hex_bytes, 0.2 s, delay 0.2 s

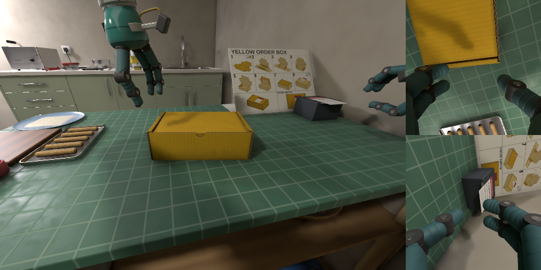R 441 81 398, 1 47 88, 1 -88 47, 24, tips 0 -21 145, 12 20 146, -12 20 146. L -124 65 348, 13 99 9, -18 11 -98, 59, tips 0 39 145, 12 -38 146, -12 -37 147. Base. Head 0 26. Camera 216, 0 43 90, 100 0 0

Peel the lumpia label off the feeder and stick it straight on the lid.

6BC7E09916BB82C7CBCF680080080080080080080080080080080080080080080086D800800800800800800800800800800800800800800
